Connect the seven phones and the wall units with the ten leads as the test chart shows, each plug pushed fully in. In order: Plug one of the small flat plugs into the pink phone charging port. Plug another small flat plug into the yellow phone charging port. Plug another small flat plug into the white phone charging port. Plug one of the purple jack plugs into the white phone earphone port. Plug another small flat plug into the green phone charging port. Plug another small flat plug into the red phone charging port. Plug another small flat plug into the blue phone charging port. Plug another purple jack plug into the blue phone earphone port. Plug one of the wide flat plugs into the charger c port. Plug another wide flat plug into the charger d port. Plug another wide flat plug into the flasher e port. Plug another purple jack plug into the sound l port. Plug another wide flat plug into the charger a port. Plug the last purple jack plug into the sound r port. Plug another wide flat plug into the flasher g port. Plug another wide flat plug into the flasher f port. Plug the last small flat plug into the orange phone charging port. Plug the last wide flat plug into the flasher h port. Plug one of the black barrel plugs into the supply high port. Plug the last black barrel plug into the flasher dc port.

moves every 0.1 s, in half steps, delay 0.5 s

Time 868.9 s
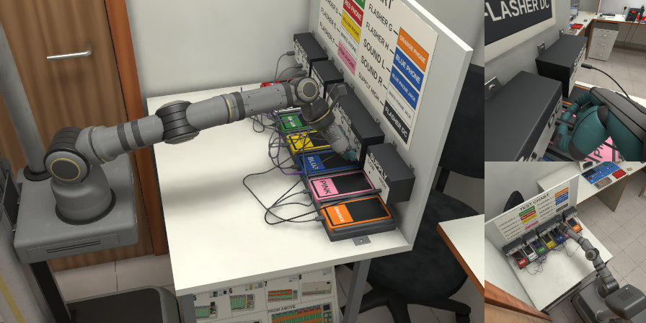C541 R569708501555577533520527406000t513530590i516546592m506537553e462669482

hold
R506498504501500497500
hold
hold
hold
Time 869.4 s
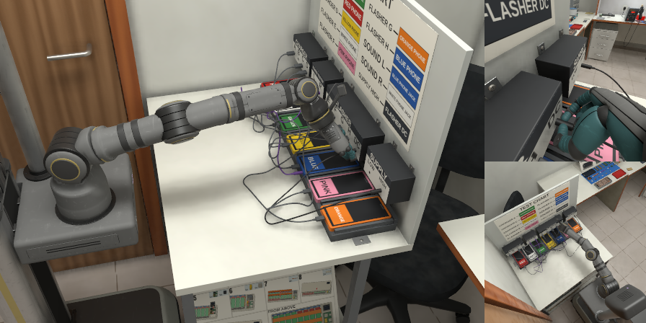C541 R569708501556576533520526406000t513530590i516546592m506537553e462669482

R503498501t503509496i502490494
R502498499t501500500i500499500
Rt500499500i500501500
R500500500t500498500i500502500
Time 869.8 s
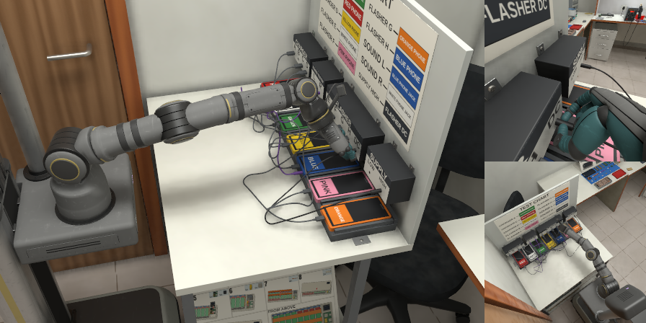C541 R569708501557575533520526406000t513530590i515546592m506537553e462669482

R493500499t500498500i500502500
R483500496t500497500i500502500
R473500494t500493501i499508499m500499503
R468500492t501495500i499507499m500500505
R473500494t501498500i499504499m500500505
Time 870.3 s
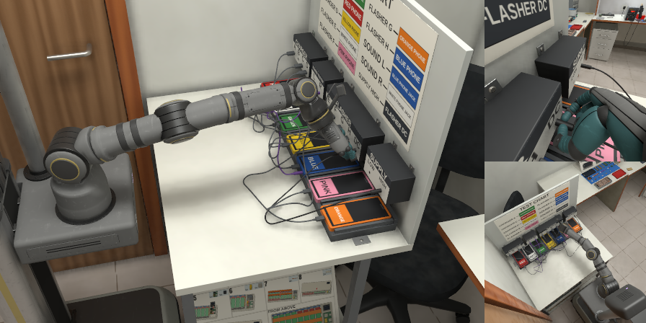C541 R569708501557575533520526406001t513529590i515548593m506537553e462668481

Rt501501500m500500505
Rt501501500m500500504
Rm500500503
hold
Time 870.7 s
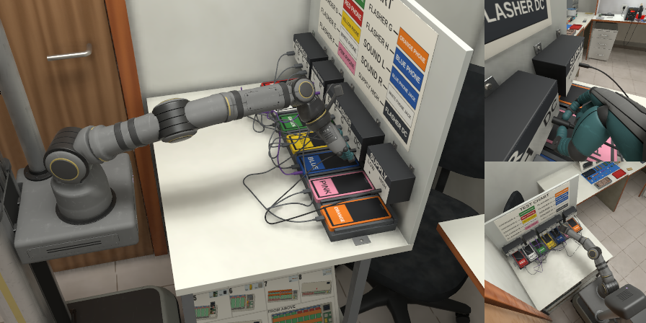C541 R567708500557575533520526406006t513525590i515551593m506537554e461664478

R499496498
R497488499
R495476498
R484462494
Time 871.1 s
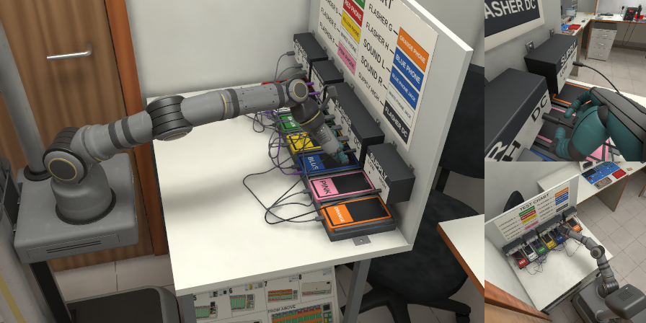C541 R564708500557575533520526406010t514523591i514555592m506537560e459660474

R473456492501498502500
R468456496507490506500
R466460506515480509500
R460462517522468517500
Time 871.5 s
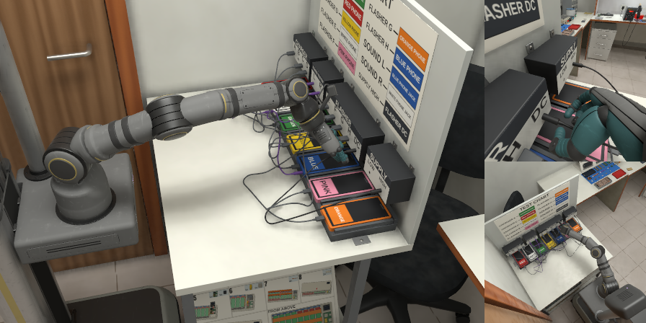C541 R563707500557575533520526406010t514524591i514555592m506537562e459660474

R452464529528458520500
R445464543530452524500
R442470553532450528500
R439476565530448530500
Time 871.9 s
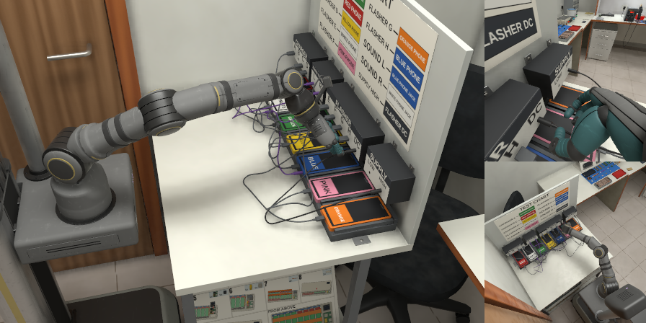C541 R558699500553575539524530408010t514524590i514555592m506537562e455653469

R438482573529448531500
R438488579525448533500
R438492583524450535500
R439498587522450536500
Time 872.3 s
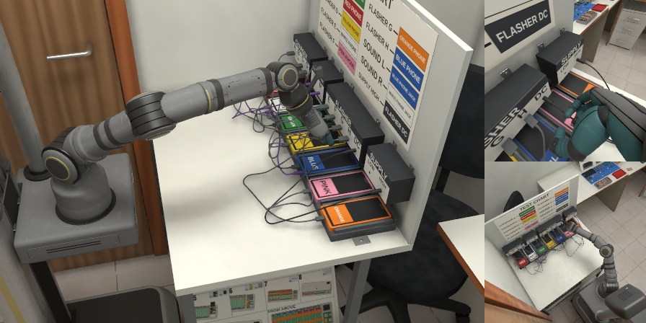C541 R548693507531572562541549423010t514524590i514555592m506537562e452650461

R441500586520450537500
R442504584517450539500
R445506580514452538500
R446506573509466527500
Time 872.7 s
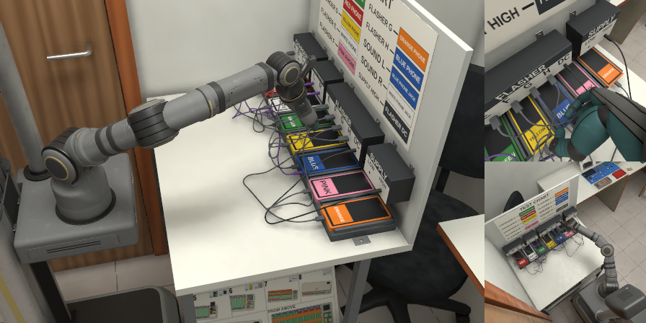C541 R538691519501565576549566443010t514524590i514555592m506537562e454653460

R450504561
R464500537502494506500
hold
hold
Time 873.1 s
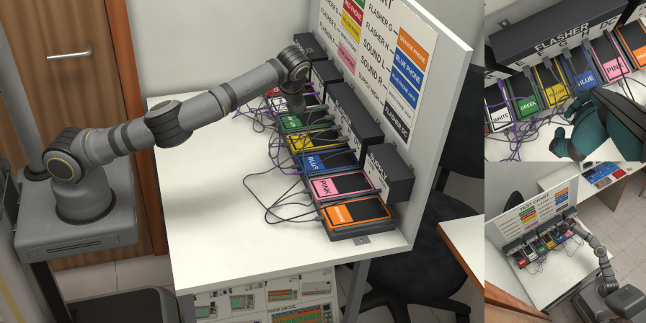C541 R527690534464552577546582466010t514524590i514555592m506537562e459661470

hold
hold
R491500504494510502500
R481502506487520506500
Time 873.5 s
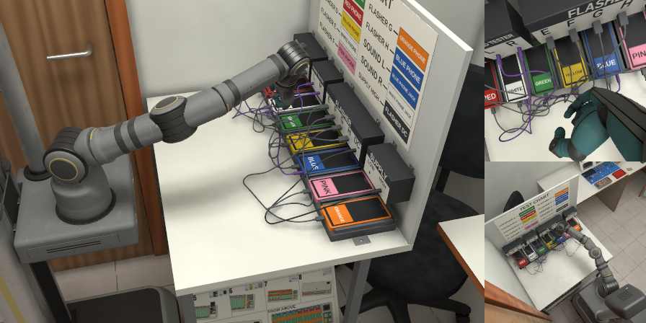C541 R519691544451546574542587474010t514524590i514555592m506537562e461664478

R469504509481532511500
R461508510478540514500
R456514514474544516500
R452518516472546516500
R452526516472546516500
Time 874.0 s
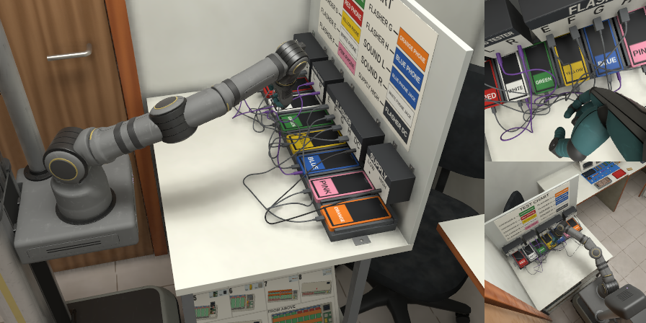C541 R518691545453547575540587471010t514524590i514555592m506537562e461664478

R454534515472546516500
R455542517472546516500
R457544516474546516500
R462540514478540514500
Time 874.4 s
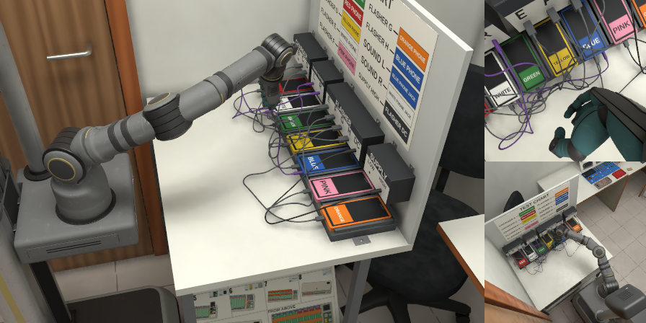C541 R511694547469555577521583449010t514524590i514555592m506537562e458657473

R470532511482530510500
R483520505490518507500
R492510501494508502500
hold
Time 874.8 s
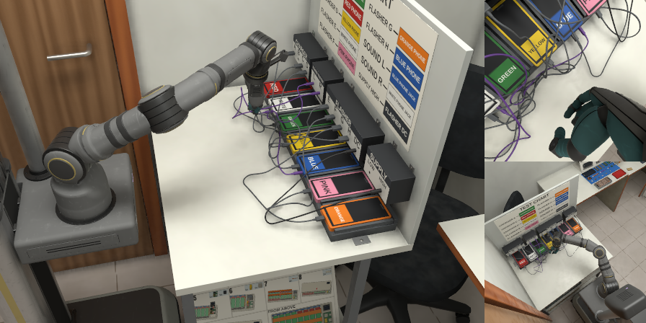C541 R504700550482564575500576435010t514524590i514555592m506537562e457655474

hold
hold
R476488484t499494500i499506500
R452478469t499489501i499511500
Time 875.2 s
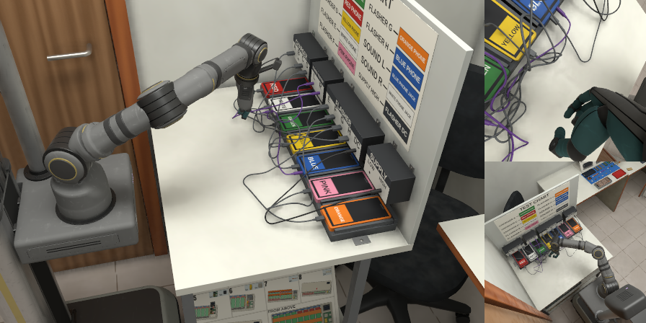C541 R500705552491570571484569429010t514524590i514555592m506537562e456653477

R433470455t498488501i498513500
R429470452t498491501i499509500
R427472453t499495500
R431474456e460470441
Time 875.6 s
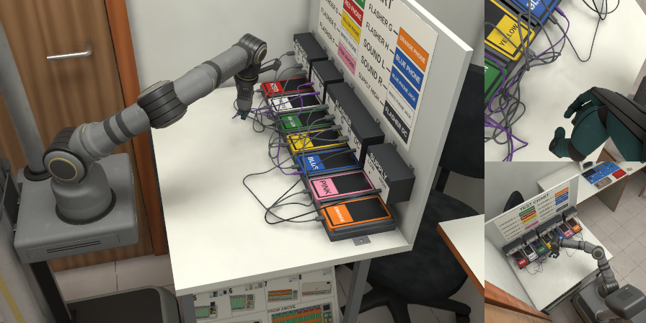C541 R499705551491571570484568429012t514522591i514557592m506537562e455653476

R451482467e475486456
hold
hold
R499498498
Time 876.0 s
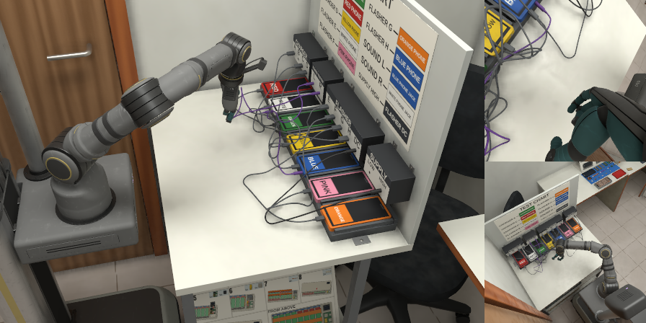C541 R489701545492571570484569429030t512511592i513569592m506537562e450646468

hold
hold
hold
hold
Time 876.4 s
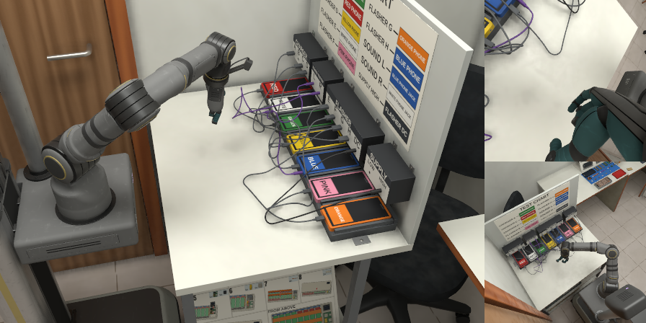C541 R481698540492571570484569429031t512509591i513570592m506537562e445642460

hold
hold
hold
hold
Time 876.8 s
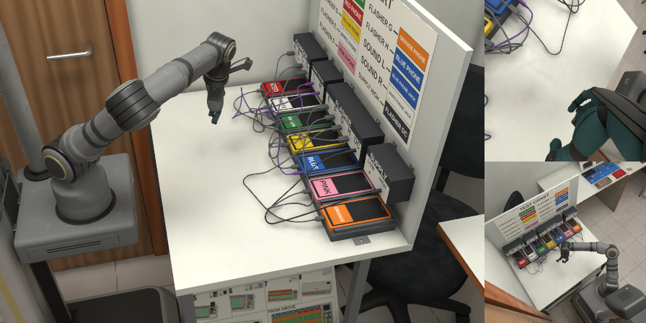C541 R481698540491571570484568429031t512509591i513570592m506537562e445642459

hold
hold
hold
hold
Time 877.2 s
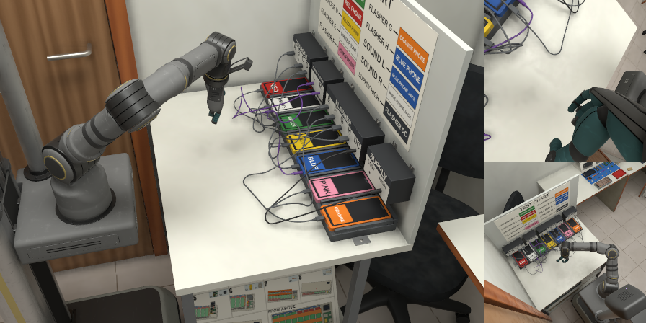C541 R481698540491571570484568429031t512509591i513570592m506537562e445642459

done
